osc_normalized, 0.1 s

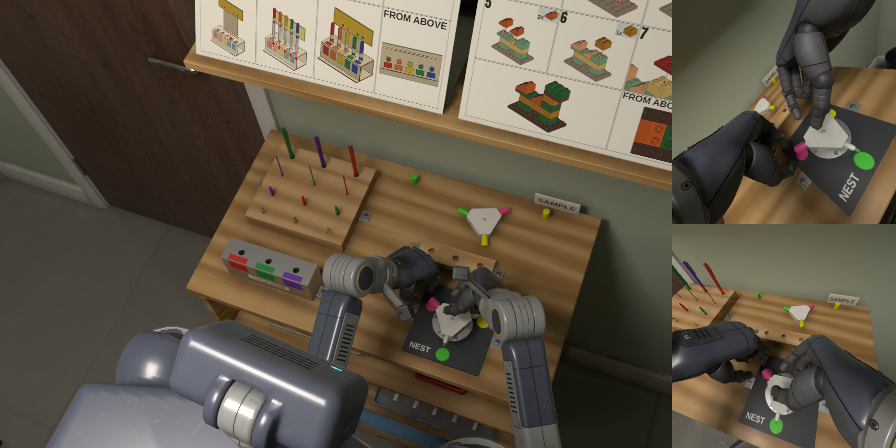R 461 -53 92, -19 58 -79, 97 -2 -25, 14, tips 16 26 124, 15 68 126, 6 43 74, -10 40 66, -22 39 60. L 471 10 60, -1 -10 -99, -89 45 -4, 11, tips 15 -29 124, 15 -65 125, 6 -43 74, -10 -40 66, -21 -39 59. Base. Camera -105 -265 1445, 41 30 -86, 38 -91 -14

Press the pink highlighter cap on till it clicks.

[-0.040, 0.007, -0.023, 0.001, 0.028, -0.085, 0.70, 0.000, 0.000, 0.000, 0.000, 0.000, 0.000, 0.000, 0.000, 0.000, 0.000, 0.000, 0.000, 0.000, 0.000, 0.000, 0.003, 0.011, -0.006, -0.104, 0.056, -0.005, 0.77, 0.000, 0.000, 0.000, 0.000, 0.000, 0.000, 0.000, 0.000, 0.000, 0.000, 0.000, 0.000, 0.000, 0.000, 0.000, 0.000, 0.000, 0.000]
